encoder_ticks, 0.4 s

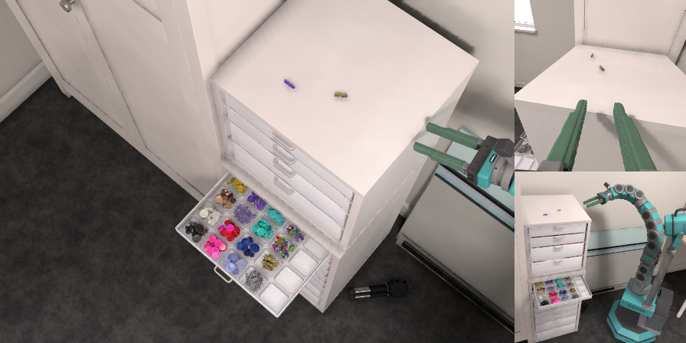R joints 18 0 0 15 64 27 126, 537 149 468, 59 75 -30, 78 -62 0, 36. Torso joints 211. Camera 37 459 1602, 38 0 -93, -7 -100 -3
2247,2052,2050,2215,2778,2358,3476,36,211

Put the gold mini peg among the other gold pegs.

2197,2116,2024,2144,2812,2369,3564,36,211
